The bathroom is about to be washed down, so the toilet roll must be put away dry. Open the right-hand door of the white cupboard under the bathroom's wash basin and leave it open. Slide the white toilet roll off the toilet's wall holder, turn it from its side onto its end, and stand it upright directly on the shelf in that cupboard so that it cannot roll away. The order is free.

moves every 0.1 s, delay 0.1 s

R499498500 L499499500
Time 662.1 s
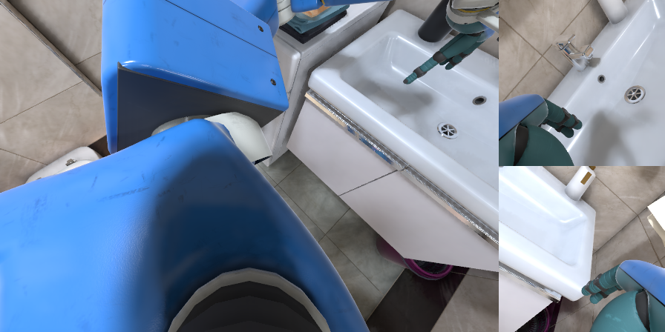C569 R640576215500600500591500542096t515488623i521606624m504606625e580542130 L602572342500600500409500458096t515512623i521394624m504394625e511551371 E565569

E491496
R499499500 E467485
E434469
E402454
E377443
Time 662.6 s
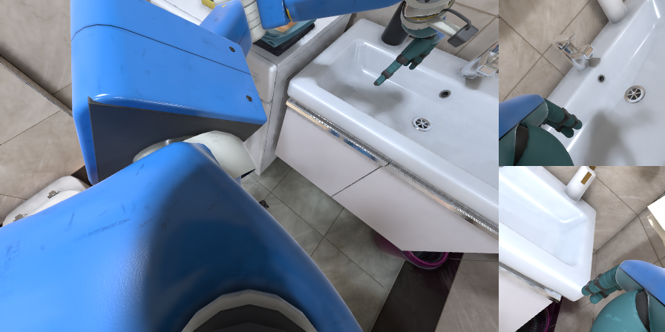C564 R642577237500600500582500557096t515488623i521606624m504606625e598543144 L584573356500600500418500443096t515512623i521394624m504394625e489552369 E556564

E366438
E369439
E386447
E416461
E451477
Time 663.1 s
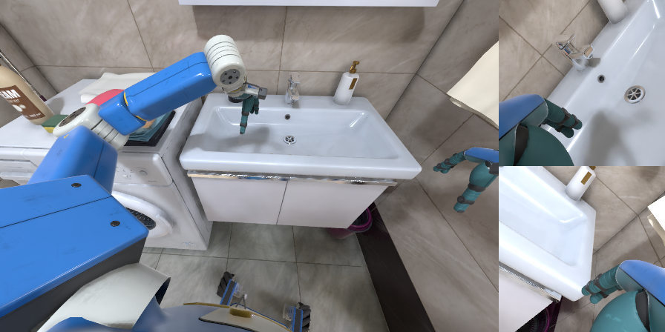C546 R613581321500600500529500596096t515488623i521606624m504606625e636547220 L492577377500600500471500404096t515512623i521394624m504394625e410556328 E517546

hold
hold
hold
hold
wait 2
B498500499
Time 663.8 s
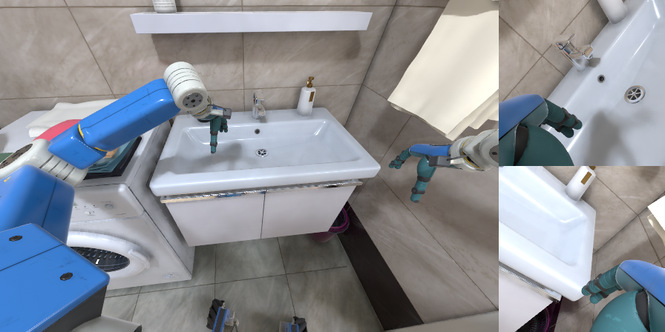C543 R601582333500600500517500599096t515488623i521606624m504606625e637548236 L476578374500600500483500401096t515512623i521394624m504394625e400557315 E510543

B488499492
B472499483
B460499476
B454499472
B458499474
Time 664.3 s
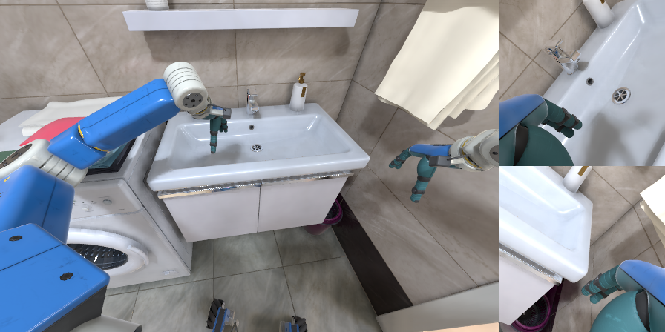C543 R601582332500600499517501599096t515488623i521606624m504606625e637548235 L476578373500600499483499401096t515512623i521394624m504394625e399557314 E510543

B469499481
B485500491
hold
hold
hold
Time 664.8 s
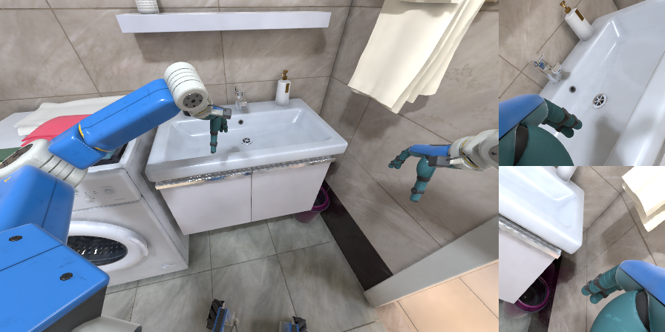C543 R601582333500600500517500599096t515488623i521606624m504606625e636548237 L475577374500600500483500401096t515512623i521394624m504394625e399557316 E510543

hold
hold
hold
hold
R487507502496512518500t500510501i500490501m500489500 L507507489502502494500
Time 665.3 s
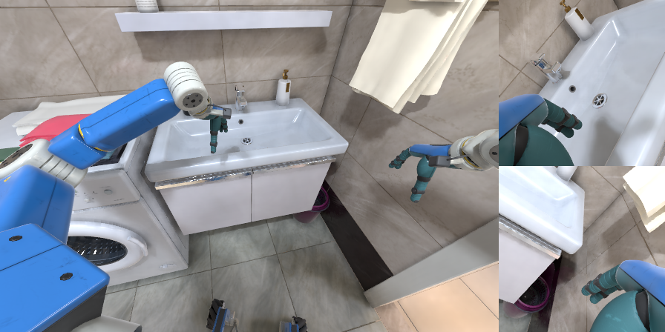C543 R601582333500600500517500599096t515488623i521606624m504606625e637548236 L476578374500600500483500401096t515512623i521394624m504394625e400557315 E510543

R474515505492524535500t500512501i500488501m500488500 L515514479504505488500
R470518507489529542500t500513501i500487500m500488500 L519519474504506485500
R472516508486530541500t500512500i500489500m500488500 L520518473503505484500
R473514509484531539500t500512500i500488500m500488500 L520518471501504484500
R473512511482530537500t500512500i500488500m500488500 L518516472500503484500
